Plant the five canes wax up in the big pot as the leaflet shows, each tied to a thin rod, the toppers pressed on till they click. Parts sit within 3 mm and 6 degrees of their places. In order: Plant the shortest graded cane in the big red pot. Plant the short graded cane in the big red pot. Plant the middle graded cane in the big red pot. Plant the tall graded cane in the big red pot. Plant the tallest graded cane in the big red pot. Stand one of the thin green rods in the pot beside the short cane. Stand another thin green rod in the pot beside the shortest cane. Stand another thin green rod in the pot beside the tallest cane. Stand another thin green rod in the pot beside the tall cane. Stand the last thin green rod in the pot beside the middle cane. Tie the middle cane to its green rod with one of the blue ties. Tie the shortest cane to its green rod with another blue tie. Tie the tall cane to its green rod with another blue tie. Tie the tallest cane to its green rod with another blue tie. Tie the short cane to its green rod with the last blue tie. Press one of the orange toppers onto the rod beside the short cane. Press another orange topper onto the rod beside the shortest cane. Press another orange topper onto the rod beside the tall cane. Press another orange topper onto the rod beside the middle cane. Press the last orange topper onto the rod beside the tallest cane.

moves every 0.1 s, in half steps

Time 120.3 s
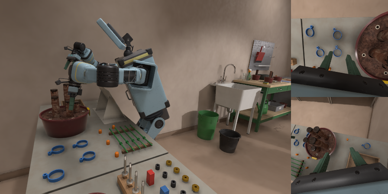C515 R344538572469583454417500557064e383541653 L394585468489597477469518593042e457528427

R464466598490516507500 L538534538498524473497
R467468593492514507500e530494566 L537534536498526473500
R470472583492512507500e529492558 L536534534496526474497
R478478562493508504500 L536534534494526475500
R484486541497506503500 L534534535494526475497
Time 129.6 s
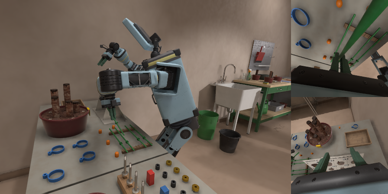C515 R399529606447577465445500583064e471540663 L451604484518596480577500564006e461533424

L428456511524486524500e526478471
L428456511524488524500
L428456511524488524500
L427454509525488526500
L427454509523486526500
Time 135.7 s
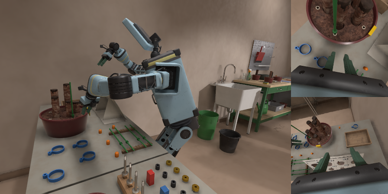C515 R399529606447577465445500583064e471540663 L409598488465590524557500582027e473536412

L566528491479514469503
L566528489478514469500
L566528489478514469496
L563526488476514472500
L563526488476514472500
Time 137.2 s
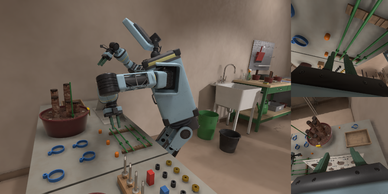C515 R399529606447577465445500583064e471540663 L460617477530584455584499555029e456539431

L557522488471512482500
L549524488476512485500
L531530492484506488500
L514532498
L504520499
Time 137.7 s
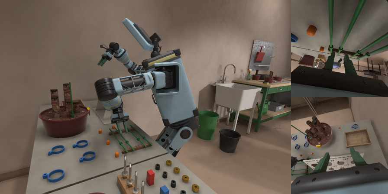C515 R399529606447577465445500583064e471540663 L471624474535570438587499549029e452548440

L500508500500502500500
hold
hold
L503512501
L504526501500498500500
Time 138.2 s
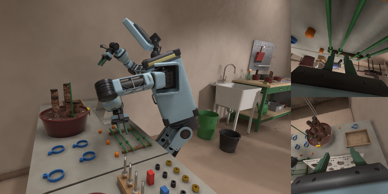C515 R399529606447577465445500583064e471540663 L471625474535570438588499548029e451549441

L506538500
L504542501
L503536501
L500524500
L500512500
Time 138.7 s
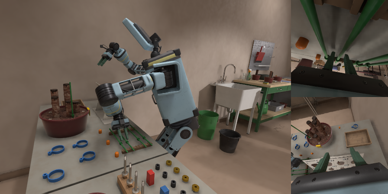C515 R399529606447577465445500583064e471540663 L472635474535570438587499548029e452555443

L500504500
hold
L500500500502500499471
hold
hold
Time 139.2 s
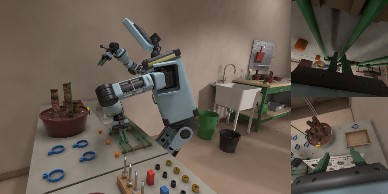C515 R399529606447577465445500583064e471540663 L472636474535571439587498548013e452555443

hold
hold
hold
L500492500
L500476500
L501458502
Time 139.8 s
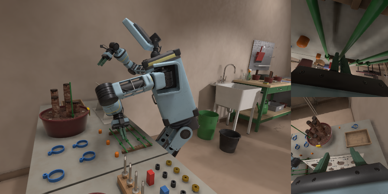C515 R399529606447577465445500583064e471540663 L472633474535571439587498548006e452554442

L500446500
L499448498
L500460500
L500476500
L498490501
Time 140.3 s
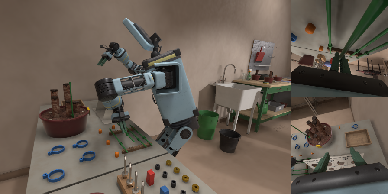C515 R399529606447577465445500583064e471540663 L472622474535571439588498548006e452547439

L500498500
hold
hold
L490492507506494504500
L476484518511490507500e501476491
L463474529518486511500
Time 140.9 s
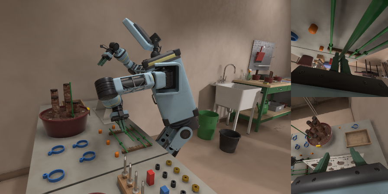C515 R399529606447577465445500583064e471540663 L471621475536573441586499551006e452545438

L453468536522482516500
L448464540525478519500
L445462539526478521500
L443462539524478522500
L444462541524478522500
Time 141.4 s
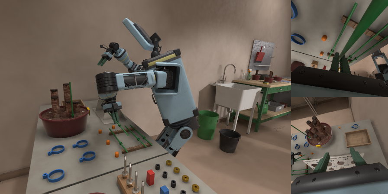C515 R399529606447577465445500583064e471540663 L456611486530590467575499567006e455537433

L443460539522480522500
L443460539523480524500
L443460539521478525500e506476492
L443460537519478525500e503476497
L441458538519480525500e502480499
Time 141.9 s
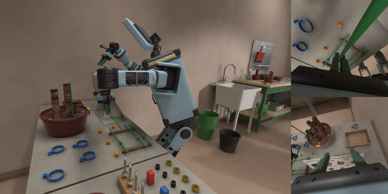C515 R399529606447577465445500583064e471540663 L441600497514599490560500580006e456531430

L441458538517480526500
L441458538517478528500
L440458536516478529500
L440458534514480529500
L440458536514480529500
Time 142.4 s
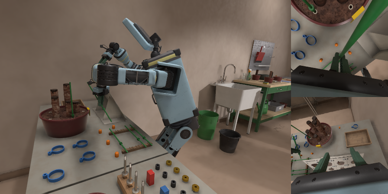C515 R399529606447577465445500583064e471540663 L425589507489599505543500590006e456527431

L440456536512478530500
L442456534510478530500
L442454534510480530500e489476525
L441454532508480531500
L440454530506478532500
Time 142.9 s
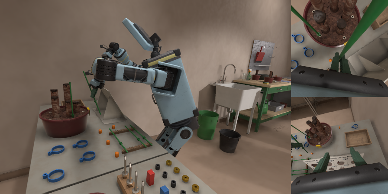C515 R399529606447577465445500583064e471540663 L409577517460591510525500597006e453522437

L439454532506478532500
L439454532504480532500
L443456531504480532500
L448470527502480531500
L456488520500484525500
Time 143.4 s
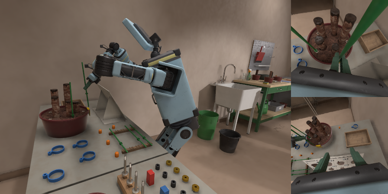C515 R399529606447577465445500583064e471540663 L394566525435576503505500600006e449519449

L473512513501490515500
L489526504500496506500
L498522501
hold
hold
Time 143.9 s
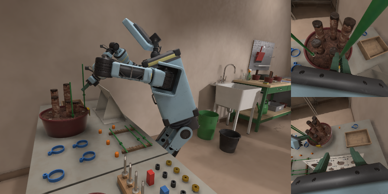C515 R399529606447577465445500583064e471540663 L390570527429571500501501600006e447521452

hold
L493504498
L487510498
L485512501
L488510502
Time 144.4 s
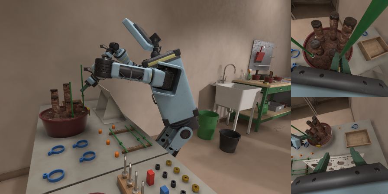C515 R399529606447577465445500583064e471540663 L387571527430571500501501600006e447522453

L494520500
L500530500
L500534500
L500530500
L500518500
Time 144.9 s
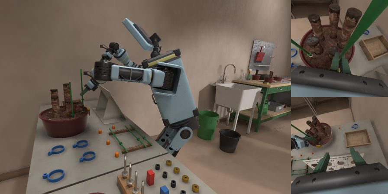C515 R399529606447577465445500583064e471540663 L387579527430571500501501600006e446526453

hold
hold
L500500500
L500504500
L500518500
L500536500
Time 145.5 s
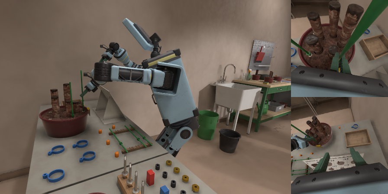C515 R399529606447577465445500583064e471540663 L387580527430571500501501600006e446527453

L500552500
L500560500
L502554499
L502538499
L500528500
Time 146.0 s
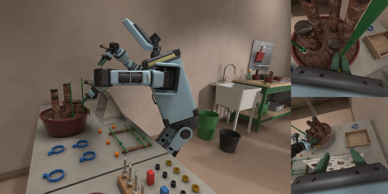C515 R399529606447577465445500583064e471540663 L387594527429571500501501600006e445535454

L500520500
L500510500
hold
hold
L500506500500500500517
hold
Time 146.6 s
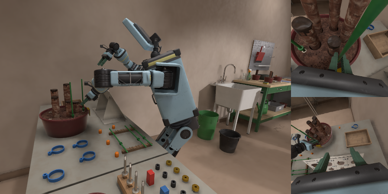C515 R399529606447577465445500583064e471540663 L387596527429571500501501600012e445536455

hold
hold
L510492499
L527480500
L549478497501504496500
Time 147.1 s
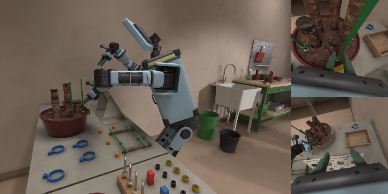C515 R399529606447577465445500583064e471540663 L391594527429571500501501600023e445536454

L569486492499510485500
L577498484499514477504e514478464
L571514479497518472500
L566524477496520470497
L564526477496520468500
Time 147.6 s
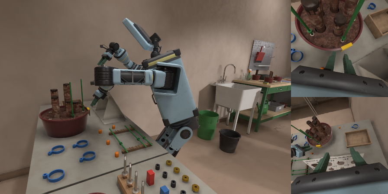C515 R399529606447577465445500583064e471540663 L410596522448585508516501599025e449532444

L566526477496522468500
L566526477494522468500
L567526474492520469500
L565524475492520469500
L565522473490520470505
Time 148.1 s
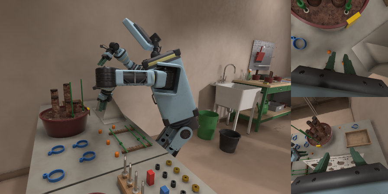C515 R399529606447577465445500583064e471540663 L426602516473596510534500594025e453532436

L565522473488520470500
L567522472486520471497e504498492
L567522472486522471500e503498495
L564520471486522471500e501502502
L564520471484520471500
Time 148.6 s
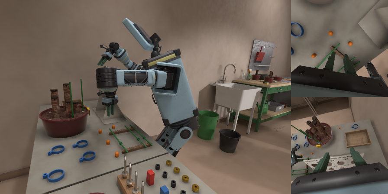C515 R399529606447577465445500583064e471540663 L445608507503600499553499585026e454532433

L564522471483520474500
L564520471481520475500
L564518469481520475500
L564518469479522475505
L563520467480522477500
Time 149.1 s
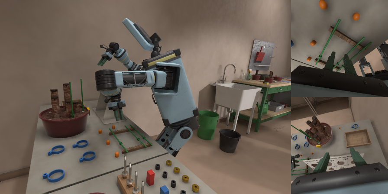C515 R399529606447577465445500583064e471540663 L462613498523595479568499573032e453535436

L561518468478520478500e487510523
L561516468478520478500e485512532
L561516468476520478500
L561516468477520480500
L559516468475522481500
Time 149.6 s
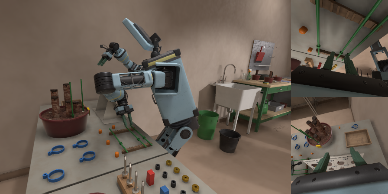C515 R399529606447577465445500583064e471540663 L478617489534582455581499559031e449540443

L555518470475520483503
L550522471476518485500
L537526479482514489495
L520530489
L507526496497502499500
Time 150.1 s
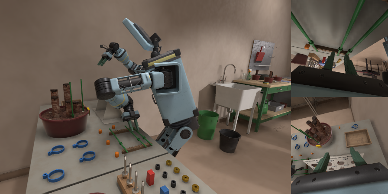C515 R399529607447577465445500583064e471540663 L488623484535571439587499549029e447549452

hold
hold
hold
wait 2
L503512501
L504526501e501512508
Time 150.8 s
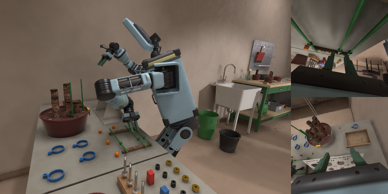C515 R399529606447577465445500583064e471540663 L488626484535571438588499548029e447551453

L504538501e501520510
L502542499500498500500e502524508
L502538499
L500524500
L500512500
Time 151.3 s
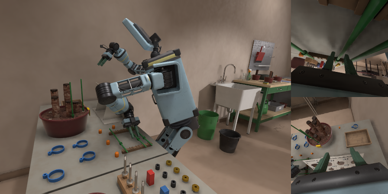C515 R399529606447577465445500583064e471540663 L489635484536570438587499549029e448556455

hold
hold
L500500500500500500470
hold
hold
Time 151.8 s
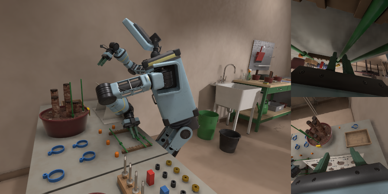C515 R399529606447577465445500583064e471540663 L489636484535570439587499549018e448556455

hold
hold
hold
L500498500
L500484500
L500466500
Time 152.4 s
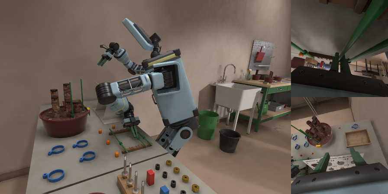C515 R399529606447577465445500583064e471540663 L489633484535571439587499549006e448556455

L498452501
L500444500
L500452500
L500466500
L493468504503494501500
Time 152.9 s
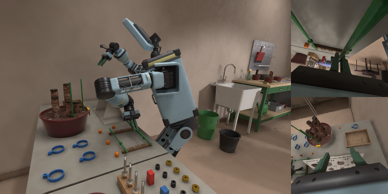C515 R399529606447577465445500583064e471540663 L489621484536571439587499549006e447548452

L485458507508488504500
L476440510511480507500e509444457
L468424512513474508500e517432448
L464414514514470510500e524430444
L462412512512470511500e528432443
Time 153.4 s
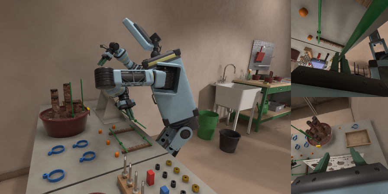C515 R399529606447577465445500583064e471540663 L481603487541580456574499567006e450533441

L462412512513470513500
L461410515511470513500
L461410515511468513500
L460410513511468513500e534444470
L458408514509470516500
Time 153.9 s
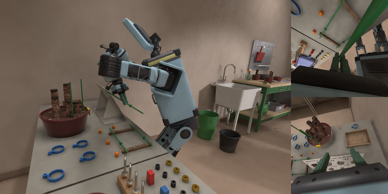C515 R399529606447577465445500583064e471540663 L470578491540589477552499585006e459518429

L458408514507470517500
L460410513507470517500
L458412512507470517500e527458487
L461418510505472515500e524454496
L467428509504476513500
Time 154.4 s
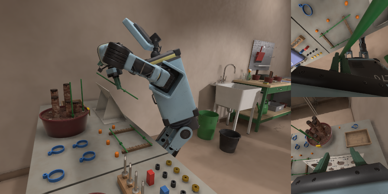C515 R399529606447577465445500583064e471540663 L460555494530595492527499596006e467506425

L475446508504482511500
L482464504501488508500
L492484501
L498496501500498500500
hold
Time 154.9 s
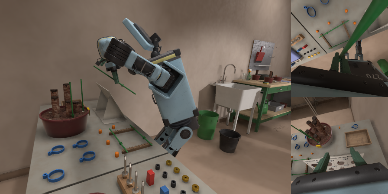C515 R399529606447577465445500583064e471540663 L457549495526596495520500598006e468503425

hold
hold
B503497500
B509491500
L497500503 B515484500
B521477501
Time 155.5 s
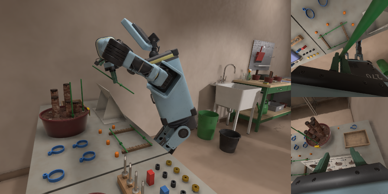C515 R395529611446577465445500583064e468540667 L453549499526596495520499598006e465503428

B525472501
B529469501
B531467500
B532466500
B532465500
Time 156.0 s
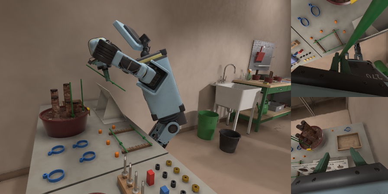C515 R379529628447577465444500583064e452540683 L437549517526596495520499598006e450503445

B530467501
B528470501
B524474501
B520479500
B514485500
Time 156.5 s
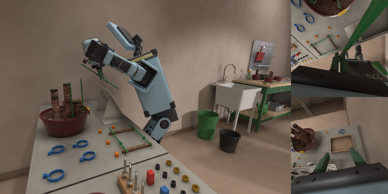C515 R365529643447577464444500583064e438540699 L423549532526596495520500598006e436503461

B508491500
hold
hold
hold
hold
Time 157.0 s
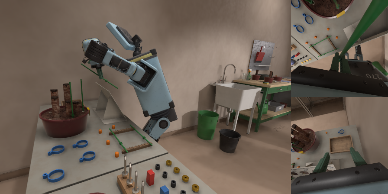C515 R365529644447577464444500583064e436540701 L423549533526596495520499598006e435503463

hold
hold
hold
hold
L492496507501494504500
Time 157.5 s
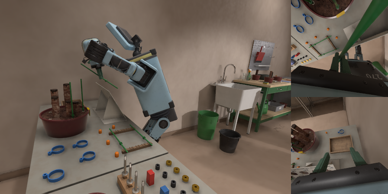C515 R364529644447577464444500583064e436540701 L422549533526596496519499598006e435503463

L480490515501486508500
L468482523501478515500
L459478528502472518500
L455476529502468518500
L455476529500468519500
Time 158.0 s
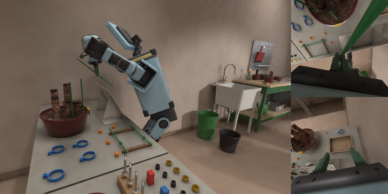C515 R364529644447577464444500583064e436540701 L413544540513599501495500600006e433499467

L453474530499468521500e499466530
L455474529496468520500e498464534
L455474529496468520500e497466537
L454478527494468519500
L455482523494468519500
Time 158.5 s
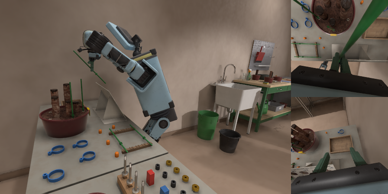C515 R364529644447577464444500583064e436540701 L402538547496600498469500595006e432490476

L456488519492468520500
L454492515492468520500
L455498510491468518500
L456506506488468516500
L458512501488468516500e495484542
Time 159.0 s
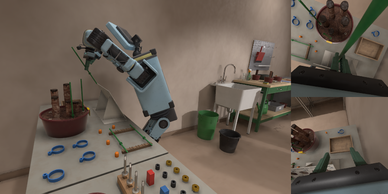C515 R364529644447577464444500583064e436540701 L388537551481597484440501580006e430485487

L457516497487468517500
L458522493486468515500
L458528488485468513500
L459534484485468513500
L459536484483468512500
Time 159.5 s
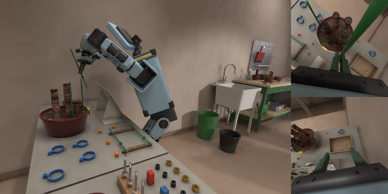C515 R364529644447577464444500583064e436540701 L377544548476591465418501558006e427485498

L461536483482468510500
L461536483482468510500
L461536483482468510500
L463534483482468508500
L463534484481470506500
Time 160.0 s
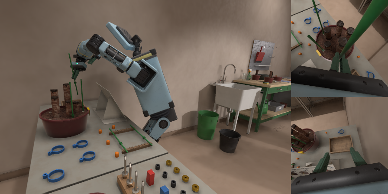C515 R364529644447577464444500583064e436540701 L367554543483581444405501531006e421491511

L465534484481470506500
L466538486480470504500
L468546487482472504500
L475552489486478502500
L486548494492488501500
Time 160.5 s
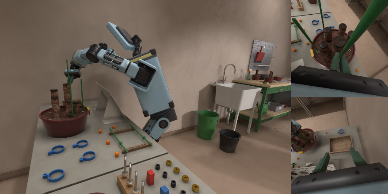C515 R364529644447577464444500583064e436540701 L359564540495572431400501508006e415505525

L495538497
L500520500
hold
L500500500
hold
L500502500
L498508494e499500504
